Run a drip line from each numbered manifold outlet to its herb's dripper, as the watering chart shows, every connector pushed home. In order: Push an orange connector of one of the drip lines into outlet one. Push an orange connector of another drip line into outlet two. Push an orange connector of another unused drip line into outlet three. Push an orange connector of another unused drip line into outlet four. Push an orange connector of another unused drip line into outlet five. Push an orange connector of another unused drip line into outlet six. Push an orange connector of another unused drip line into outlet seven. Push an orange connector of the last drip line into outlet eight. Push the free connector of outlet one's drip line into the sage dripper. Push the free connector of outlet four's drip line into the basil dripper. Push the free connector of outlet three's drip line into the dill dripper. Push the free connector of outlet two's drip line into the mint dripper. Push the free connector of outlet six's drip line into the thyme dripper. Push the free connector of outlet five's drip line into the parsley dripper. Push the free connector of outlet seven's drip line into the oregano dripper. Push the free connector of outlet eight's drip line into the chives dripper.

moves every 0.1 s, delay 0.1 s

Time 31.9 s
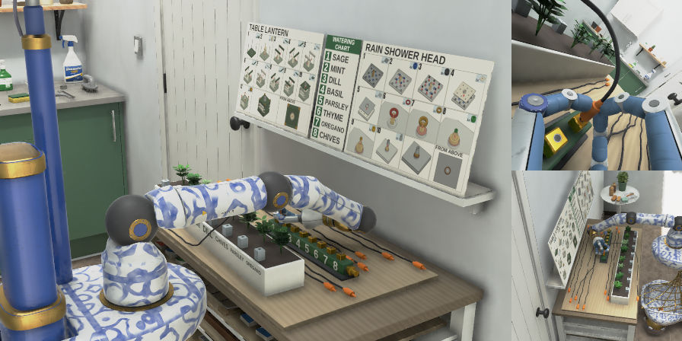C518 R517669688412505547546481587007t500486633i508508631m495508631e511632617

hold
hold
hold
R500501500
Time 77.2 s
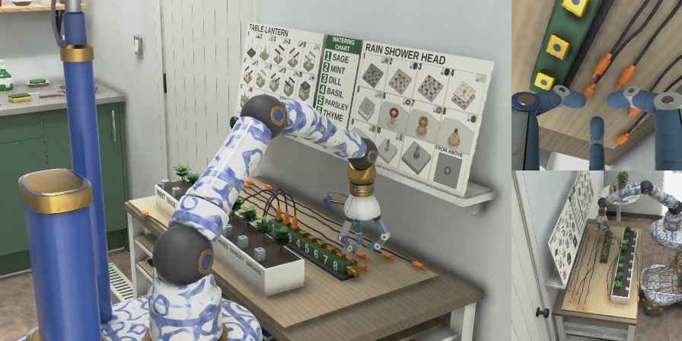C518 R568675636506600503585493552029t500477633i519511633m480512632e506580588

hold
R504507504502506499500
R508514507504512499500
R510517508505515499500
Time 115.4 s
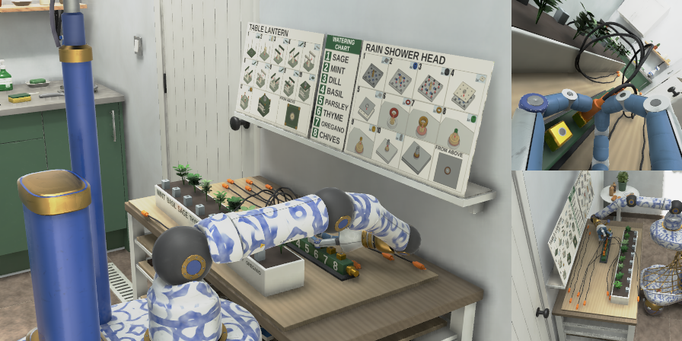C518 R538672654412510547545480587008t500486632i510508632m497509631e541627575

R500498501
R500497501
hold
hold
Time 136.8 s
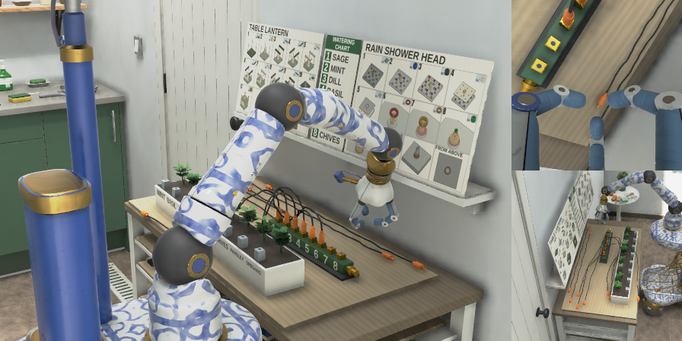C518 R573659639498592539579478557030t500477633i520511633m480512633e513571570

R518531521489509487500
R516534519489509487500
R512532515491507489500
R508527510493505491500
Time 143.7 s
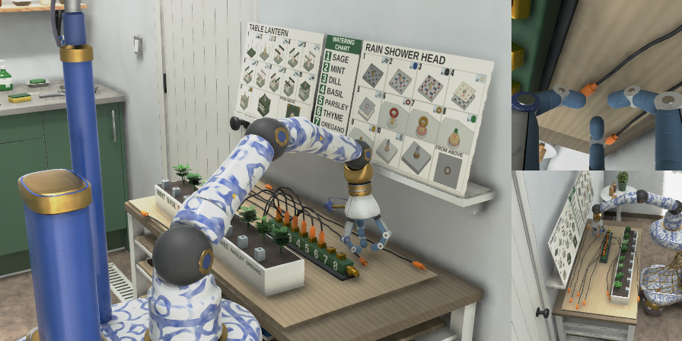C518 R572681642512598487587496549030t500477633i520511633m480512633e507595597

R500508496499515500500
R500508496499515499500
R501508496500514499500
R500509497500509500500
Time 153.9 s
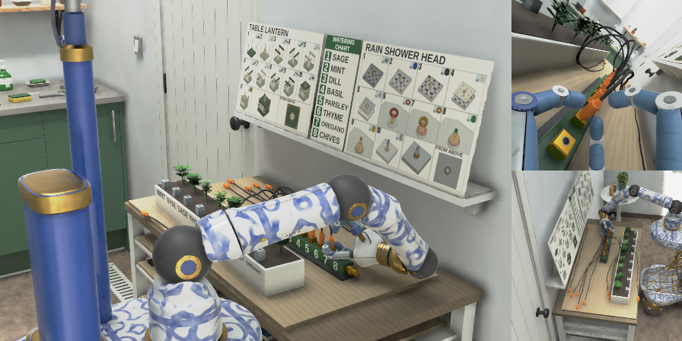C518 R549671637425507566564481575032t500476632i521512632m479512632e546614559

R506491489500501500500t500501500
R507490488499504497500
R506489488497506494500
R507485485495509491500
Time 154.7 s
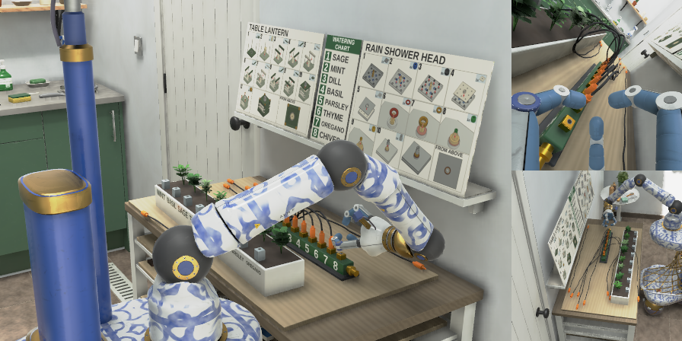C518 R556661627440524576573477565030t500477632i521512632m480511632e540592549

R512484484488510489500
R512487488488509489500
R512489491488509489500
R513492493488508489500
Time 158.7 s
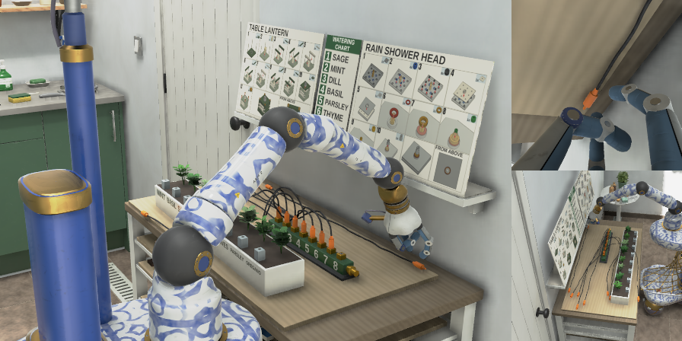C518 R600679636534591521578459548038t500528602i523513647m477513646e515586586

R496519526
R497515514
R498509504
R498506500
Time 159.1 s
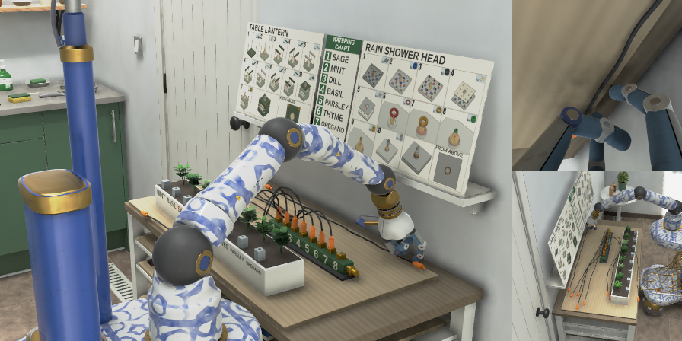C518 R599686645536591522578458547038t500528603i523513647m477513646e515593591

R494503496499500501500
R489501493498500503500
R484501490497500505500i501496499m500497500
R480501487496500507500i501490499m500490500
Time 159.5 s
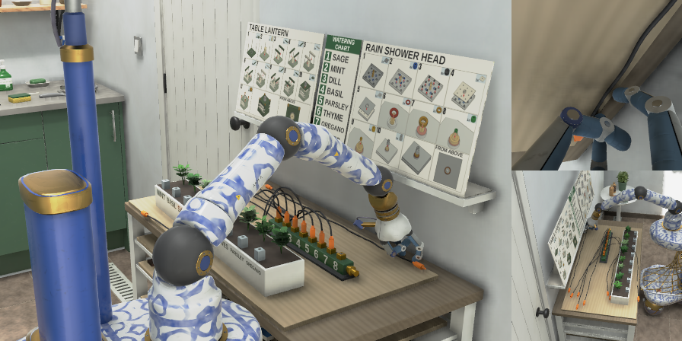C518 R596687644534592521578460548044t500528603i523521648m477521647e514592591

R477499485495500509500i498484497m503483498
R473498484494500510500i493481496m508480496e493492500
R469497482494499510500i492476496m509477496
R468495482494499510500
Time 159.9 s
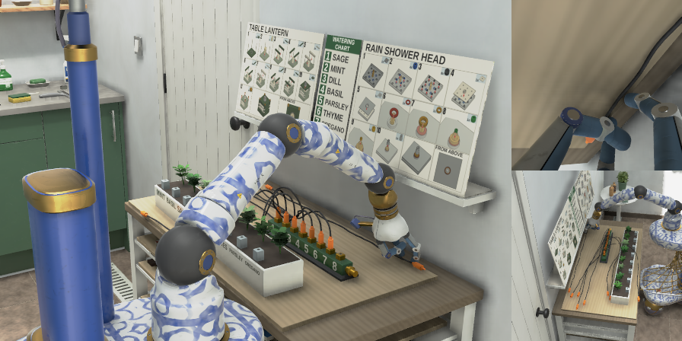C518 R591687640525596515582471550061t500528603i523538648m478538648e513591591

R475490488496499508500
R483485494497499506500
R486478493498499506500
R487473489498499506500
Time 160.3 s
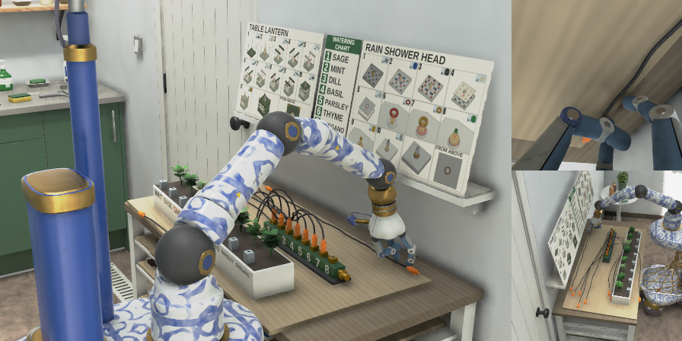C518 R587685636516598509584481551054t500528603i518529647m475534649e512590591

R495481491
R501496498499499502500
R500500500
hold
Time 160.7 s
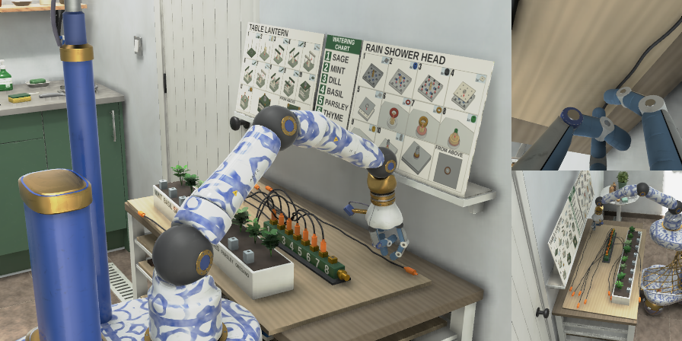C518 R583679633512599507584486552026t500528603i516510645m487511645e512586588

hold
hold
R501500500
hold
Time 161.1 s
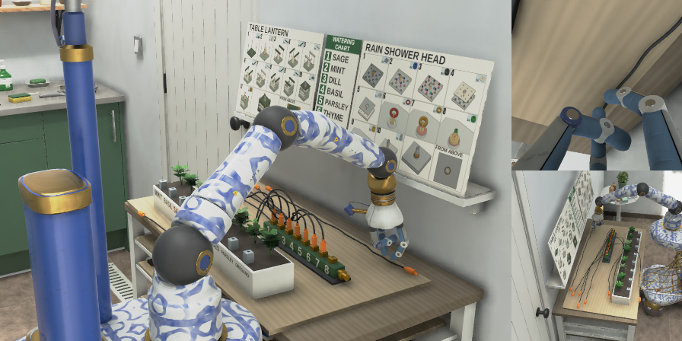C518 R584679633512599507584486552026t500528603i516510644m487511644e512586588

hold
hold
R499500497497506500500t500489515i487492488m510491488
R499500495494512499500t500467528i492495488m505494488
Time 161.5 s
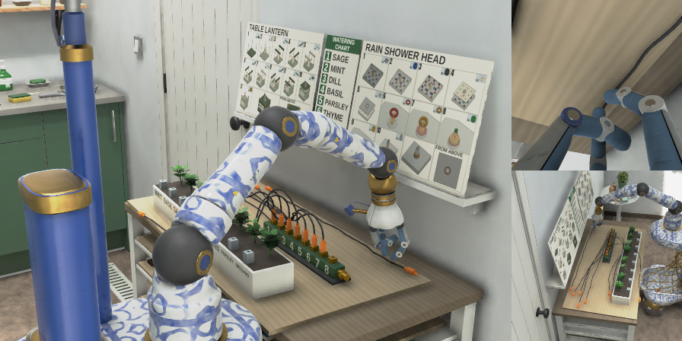C518 R584679633512599507585486551025t500528604i515509644m488510644e512587588

R499501494493515499500t500466525i500500491m498499491
R499501494493515499500t500466515i510506497m489506497
R498501494493514499500t500473509i510508498m490508498
R498500495494513499500t500483504
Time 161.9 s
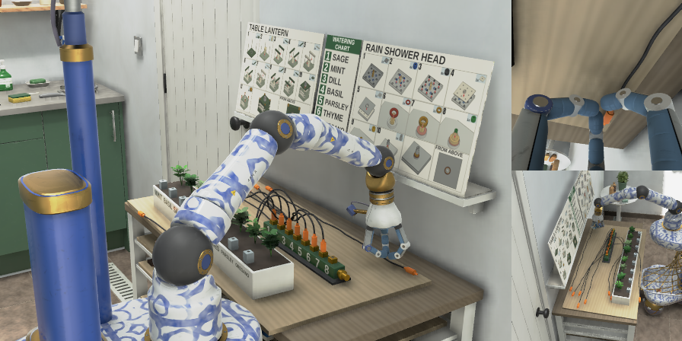C518 R583680630513599495594489534013t500488632i514508633m486508633e510590592

R499500497496509499500
Rt500497500
hold
hold
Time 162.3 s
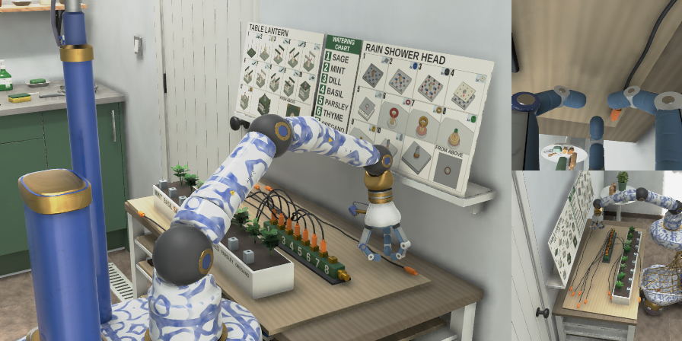C518 R583680629513598489596490524029t500477633i520511632m480511632e509592595

hold
hold
R499500500
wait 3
R512502495500493497500
R524504490500486494500
R530504488500483492500
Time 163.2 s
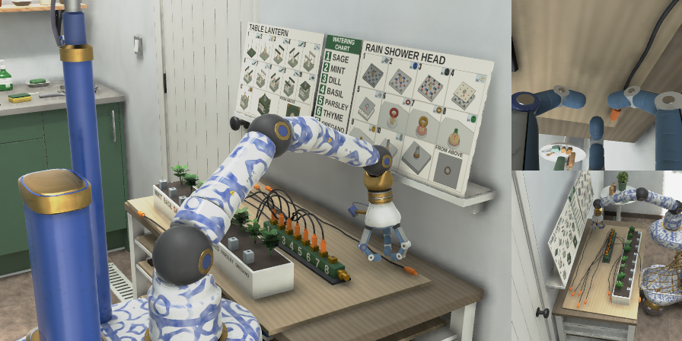C518 R584680628515598489595488528030t500477633i520511632m480511632e509592595

R530504488500483491500
R530504488500484491500
R528505489500485492500
R519508494500490495500
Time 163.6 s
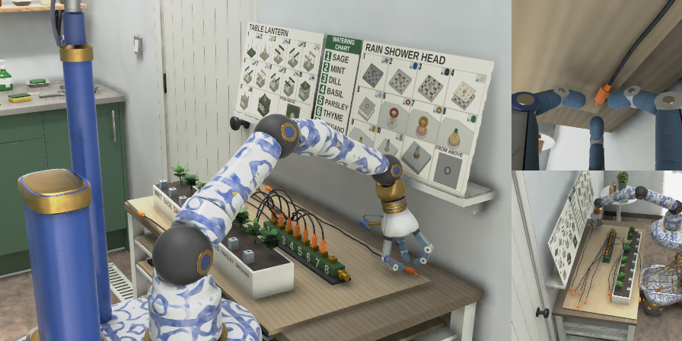C518 R598682623529596494584478550030t500477633i520511632m480511632e513592592

R508511499
R502510501
R499507499500500500500
R496503497499500502500
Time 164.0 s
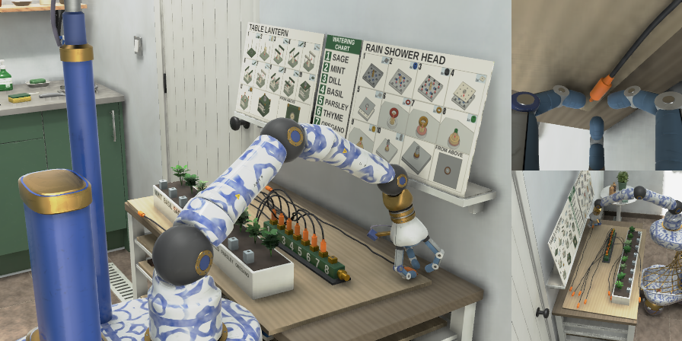C518 R603686622533594496578475557030t500477633i520511632m480511632e516594591

R493501495498499505500
R490501492498499508500
R488502491499499510500
R488502491499500509500
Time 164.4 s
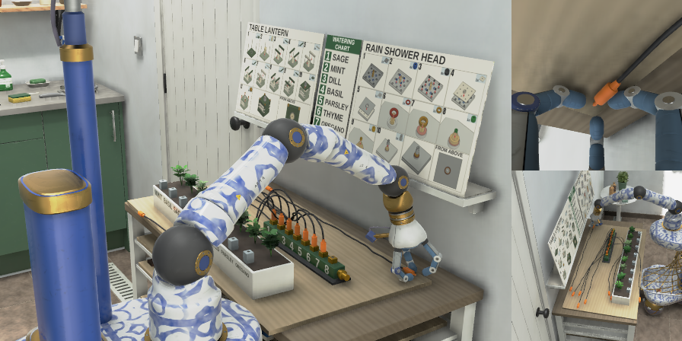C518 R600687620527596495579481558030t500477632i519512632m480511632e517593590

R490500492499500507500
R494495495500500504500i501498501
R497490500501500502500
R493488508501504501500
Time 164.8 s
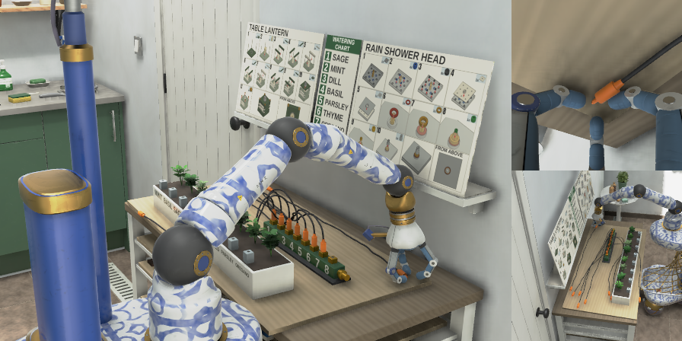C518 R596687617517598494580489559030t500477633i520512632m480511632e518592587

R486490515500509501500e488501511
R482493518499511501500e485503514
R482494517499510500500
R489495510499507500500i500501500
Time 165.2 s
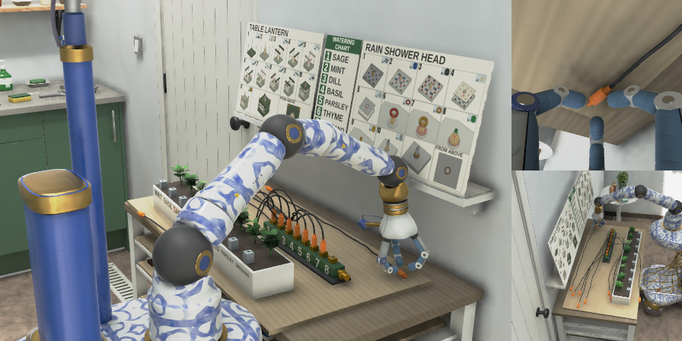C518 R591683622515599493586490550030t500477633i520511633m480511632e514591590

R496498504
R501500501500500500500
hold
hold
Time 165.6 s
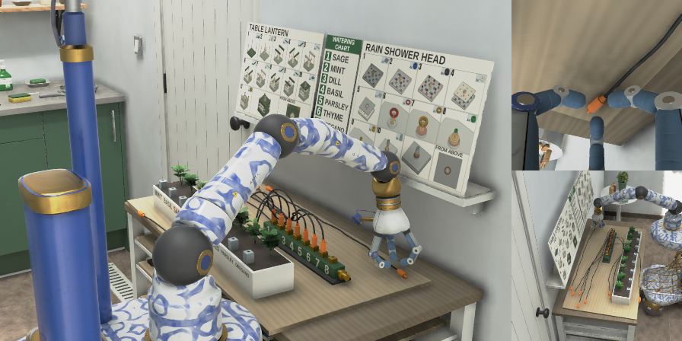C518 R588682625515598491589490545030t500477633i520512633m480511632e512592592

hold
hold
R511506497499502497500
R520513494498503495500
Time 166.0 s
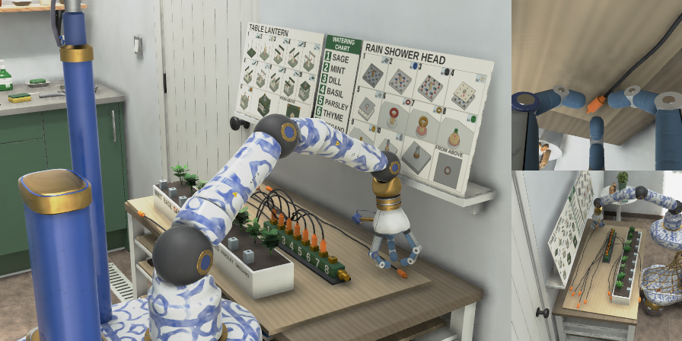C518 R588682625515598492589490545030t500477633i520512633m480511632e512592592

R516514496
R506511498
R500507500500500499500
R499506500
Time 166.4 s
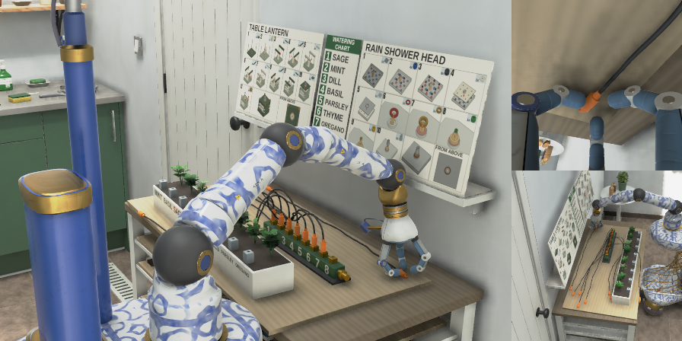C518 R594687623519598489589487543030t500477633i520512633m480511632e515597593

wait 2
Ri500499500
Rt500500501
Rt500502501i498498500m502499500
R500501500t500504501i496497500m504498500
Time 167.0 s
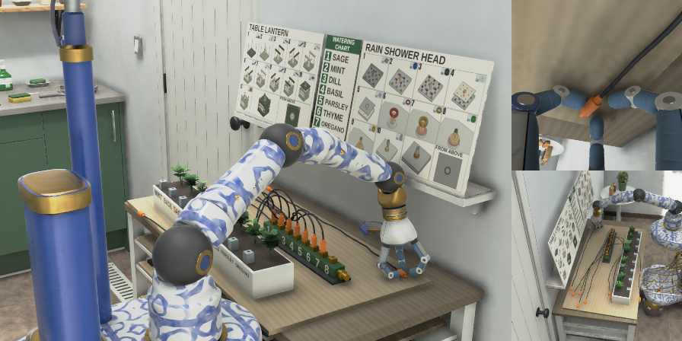C518 R594688623520597489589487543030t500477632i520512633m480511632e515597593

R501500501i496497500
R501500501t500504500i496497500m504497500
Rt500504500i495497500m504497500
Rt500504500i495498500m504497500
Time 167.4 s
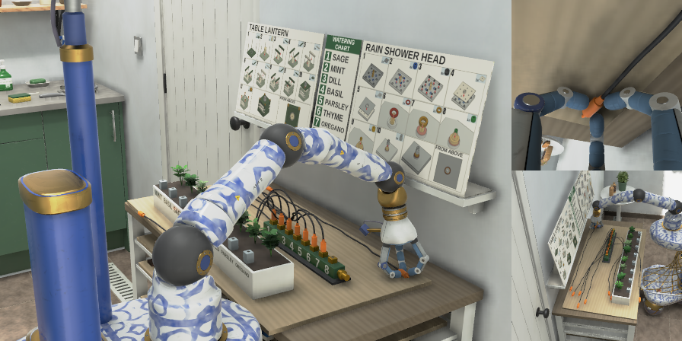C518 R594688623519597489589487543019t500482633i515509633m485509633e515597593

Rt500499500i498499500m504498500
Rt500500499i499499499m501500499
R500501500t500506496i491494493m508495494
Rt500513492i484490487m515491488
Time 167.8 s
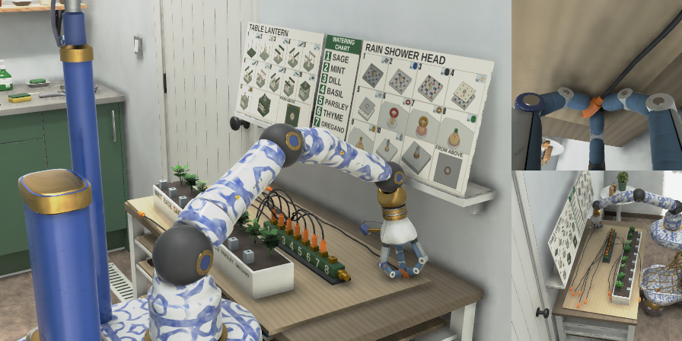C518 R594688623520597489589487543016t500482633i513508633m488507633e515597594

R500501500t500517489i480488482m518489483
Ri482488484m516489484
hold
R500496499t500515491i485488486m512488488
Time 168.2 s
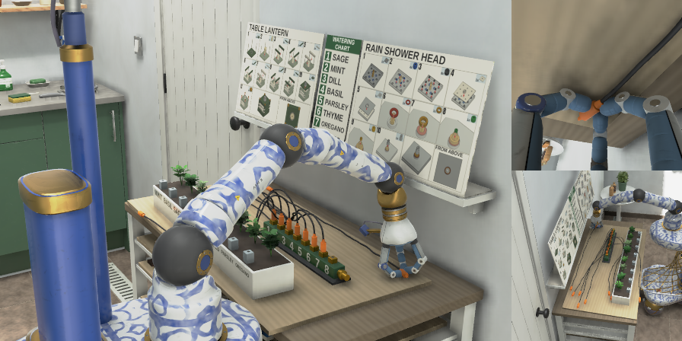C518 R594688623520597489589487543008t500484631i508508630m495508629e515597594

R500491500t500512494i488490491m508490492
R498484501i488490490
R496481502m508490491
R496487502t500513492i487490489m509490490
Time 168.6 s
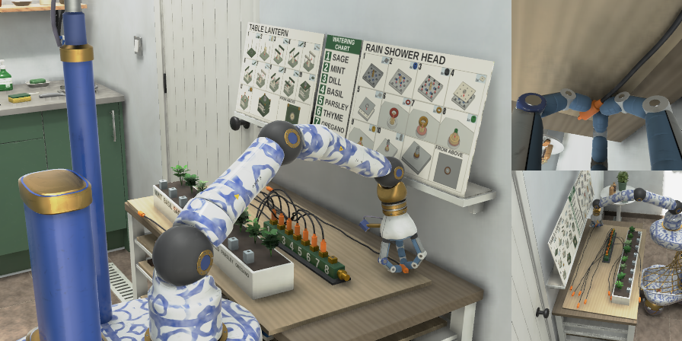C518 R593683624520597489589487543008t500484632i508508631m495508630e514595593

hold
hold
hold
R498494502504499503500
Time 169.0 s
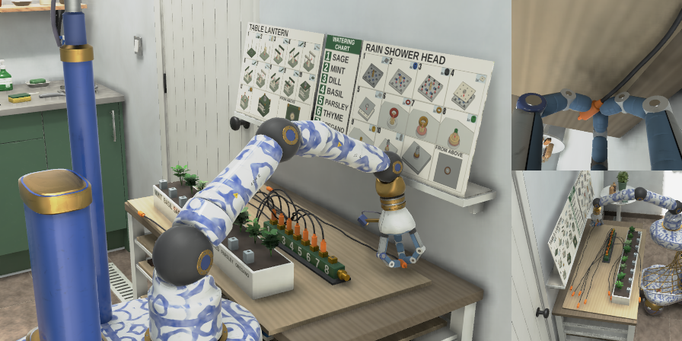C518 R592681624520597489589487543008t500485632i508508631m495508630e513594593

R495488505509498505500
R491484506512497508500t500514492i486489488m510489489
R488481506514496509500
R486479506516496510500t500514491i485488487m511488488
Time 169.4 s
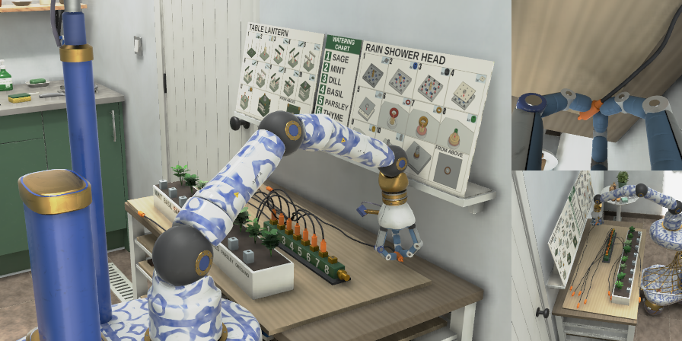C518 R589677627512599502589489544008t500485632i508508631m495508630e515589588

R483479504517496510500t500516490i483487485m513487486
R482480503516495510500t500517488i482486482m515486484
R481481502516495511500t500518488
R480483501517495511500m515486483
